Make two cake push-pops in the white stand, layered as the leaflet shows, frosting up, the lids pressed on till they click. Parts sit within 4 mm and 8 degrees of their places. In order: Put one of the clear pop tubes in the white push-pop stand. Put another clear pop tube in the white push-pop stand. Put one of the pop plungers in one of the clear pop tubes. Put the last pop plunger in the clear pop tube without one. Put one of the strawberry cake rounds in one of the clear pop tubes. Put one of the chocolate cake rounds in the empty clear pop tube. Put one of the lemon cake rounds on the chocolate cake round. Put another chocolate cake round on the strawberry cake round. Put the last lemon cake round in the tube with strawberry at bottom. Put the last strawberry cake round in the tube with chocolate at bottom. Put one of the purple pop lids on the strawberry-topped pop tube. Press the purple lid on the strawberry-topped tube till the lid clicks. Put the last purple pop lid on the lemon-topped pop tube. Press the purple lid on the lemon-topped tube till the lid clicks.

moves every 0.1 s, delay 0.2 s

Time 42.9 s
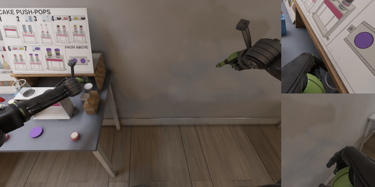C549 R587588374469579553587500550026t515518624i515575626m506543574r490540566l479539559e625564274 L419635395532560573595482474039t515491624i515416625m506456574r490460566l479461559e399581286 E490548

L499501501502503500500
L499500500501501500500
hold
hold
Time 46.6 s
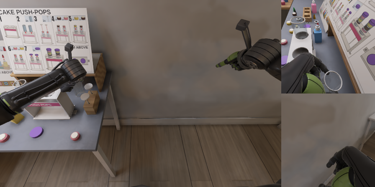C549 R587588374469579553587500550026t515518624i515575626m506543574r490540566l479539559e625564274 L420613372508579560598483510027t515483624i514426625m506455563r490457556l478459551e394573286 E490548

L500468477501500500500
L499465479505502499500
L496463481509504500500
L483470482512505500500
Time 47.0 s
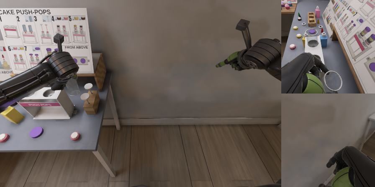C549 R587588374469579553587500550026t515518624i515575626m506543574r490540566l479539559e625564274 L421598363509577563598482508027t515483624i514426625m506455563r490457556l478459551e388567282 E490548

L470479483514506500500e469495460
L465490485512506500500e470495456
L466497488510504500500
L470501491508503500500
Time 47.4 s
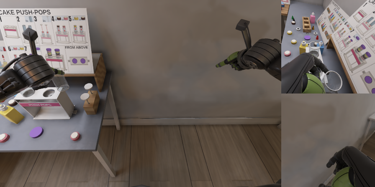C549 R587588374469579553587500550026t515518624i515575626m506543574r490540566l479539559e625564275 L410589357514565575598482497027t515483624i514426625m506455563r490457556l478459551e376564267 E490548

L477501493506503500500t500474494
L487499496
L496499498
L499499499501500500500
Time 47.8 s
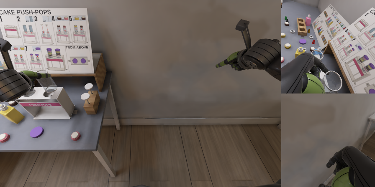C549 R587588374469579553587500550026t515518624i515575626m506543574r490540566l479539559e626564275 L401589355517558580598483492027t514483624i514426625m506455563r490457556l478459551e371564255 E490548

L500499499
hold
L500500499500500501500
L501501499500500506500
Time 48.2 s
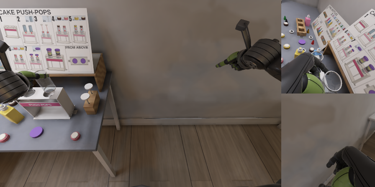C549 R587588374469579553587500550026t515518624i515575626m506543574r490540566l479539559e625564275 L401589355517557580598483491027t513482624i514426625m506455563r490457556l478459551e370564254 E490548

L502503498501500511500
L502504498501500514500
L502504498501500515500
L502503499502500514500e504504508
